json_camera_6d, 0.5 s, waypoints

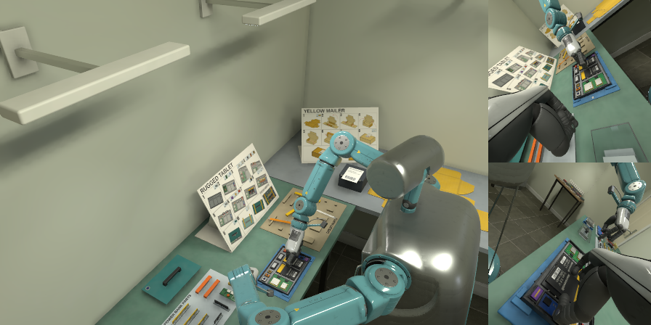R 192 388 1467, 0 86 51, -54 43 -73, 26, tips 16 19 107, 16 76 108, 6 44 63. L 26 446 1282, 2 84 55, -13 54 -83, 0, tips 21 -44 80, 17 -47 124, 6 -43 74. Base. Camera 1145, -2 -84 -55
{"right": {"position": [0.192, 0.388, 1.467], "rotation": [0.843, 0.276, -0.462, -0.538, 0.428, -0.726], "gripper": 0.026, "thumb": [0.016, 0.019, 0.107], "index": [0.016, 0.076, 0.108], "middle": [0.006, 0.044, 0.063]}, "left": {"position": [0.026, 0.446, 1.282], "rotation": [0.991, 0.056, -0.121, -0.132, 0.544, -0.828], "gripper": 0.000, "thumb": [0.021, -0.044, 0.080], "index": [0.017, -0.047, 0.124], "middle": [0.006, -0.043, 0.074]}, "base": [0.000, 0.000, 0.000]}

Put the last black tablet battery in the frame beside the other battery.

{"right": {"position": [0.193, 0.392, 1.470], "rotation": [0.847, 0.248, -0.470, -0.530, 0.444, -0.722], "gripper": 0.011, "thumb": [0.015, 0.025, 0.105], "index": [0.017, 0.067, 0.105], "middle": [0.006, 0.045, 0.063]}, "left": {"position": [0.026, 0.446, 1.282], "rotation": [0.991, 0.056, -0.121, -0.132, 0.545, -0.828], "gripper": 0.000, "thumb": [0.021, -0.044, 0.081], "index": [0.017, -0.047, 0.125], "middle": [0.006, -0.043, 0.074]}, "base": [0.000, 0.000, 0.000]}
